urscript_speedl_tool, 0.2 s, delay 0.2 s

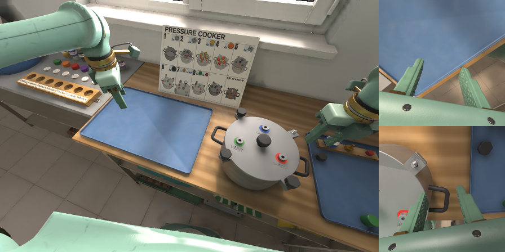R 375 370 218, -2 100 0, 99 2 -16, 45. L -222 343 362, 1 100 1, 31 1 -95, 56. Base. Head 8 54. Camera 1317, 0 81 59, 100 0 0

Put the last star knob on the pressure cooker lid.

speedl(in_tool([-0.040, 0.200, 0.155, 0.00, 0.01, -1.89]), a=5) # right
rq_move(151) # right
speedl(in_tool([0.000, 0.000, 0.000, 0.00, 0.00, 0.00]), a=5) # left
rq_move(125) # left
set_base([0.000, 0.000, 0.00])
set_head([0.00, 0.00])
